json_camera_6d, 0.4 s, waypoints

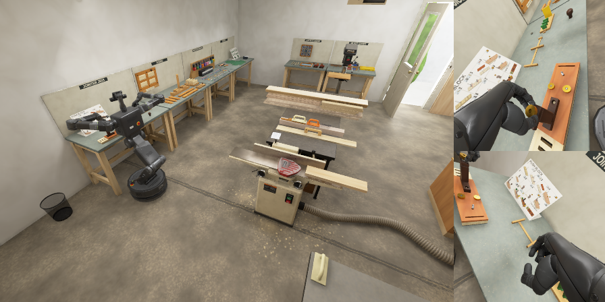R -1260 -591 2875, 1 81 59, -100 2 -2, 6, tips 18 32 106, 18 62 108, 6 43 74, -10 40 66, -22 39 59. L -1503 -302 2564, 1 81 59, 27 56 -78, 19, tips 17 -30 124, 24 -63 125, 5 -64 125, -10 -40 61, -21 -40 54. Base. Camera 2289, -1 -80 -59
{"right": {"position": [-1.260, -0.591, 2.875], "rotation": [0.030, 0.588, -0.808, -1.000, 0.024, -0.020], "gripper": 0.006, "thumb": [0.018, 0.032, 0.106], "index": [0.018, 0.062, 0.108], "middle": [0.006, 0.043, 0.074], "ring": [-0.010, 0.040, 0.066], "little": [-0.022, 0.039, 0.059]}, "left": {"position": [-1.503, -0.302, 2.564], "rotation": [0.964, -0.161, 0.212, 0.266, 0.565, -0.781], "gripper": 0.019, "thumb": [0.017, -0.030, 0.124], "index": [0.024, -0.063, 0.125], "middle": [0.005, -0.064, 0.125], "ring": [-0.010, -0.040, 0.061], "little": [-0.021, -0.040, 0.054]}, "base": [0.000, 0.000, 0.000]}

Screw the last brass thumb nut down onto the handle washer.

{"right": {"position": [-1.260, -0.591, 2.874], "rotation": [0.038, 0.586, -0.809, -0.999, 0.027, -0.027], "gripper": 0.006, "thumb": [0.018, 0.031, 0.106], "index": [0.018, 0.062, 0.108], "middle": [0.006, 0.043, 0.074], "ring": [-0.010, 0.040, 0.066], "little": [-0.022, 0.039, 0.059]}, "left": {"position": [-1.504, -0.303, 2.564], "rotation": [0.934, 0.203, -0.293, -0.356, 0.559, -0.749], "gripper": 0.005, "thumb": [0.016, -0.049, 0.117], "index": [0.022, -0.051, 0.122], "middle": [0.006, -0.055, 0.122], "ring": [-0.010, -0.041, 0.058], "little": [-0.020, -0.040, 0.054]}, "base": [0.000, 0.000, 0.001]}
